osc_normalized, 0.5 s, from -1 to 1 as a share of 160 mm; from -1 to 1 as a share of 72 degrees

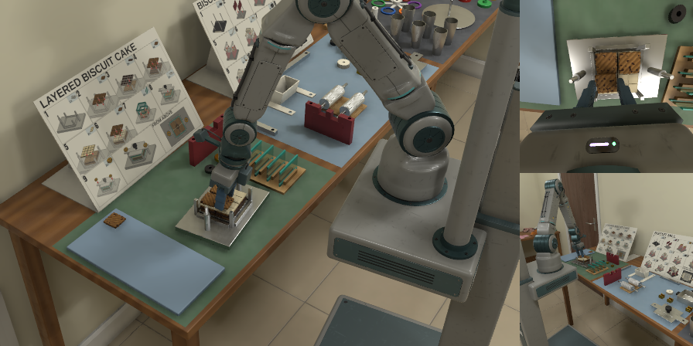R 442 161 874, 18 1 -98, 2 -100 -1, 40. Base. Camera -145 1244 1982, 32 -70 -64, -91 -42 1

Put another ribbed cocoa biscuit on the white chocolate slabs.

[-0.034, -0.009, 0.072, -0.004, 0.129, -0.023, 0.38, 0.000, 0.000, 0.000]
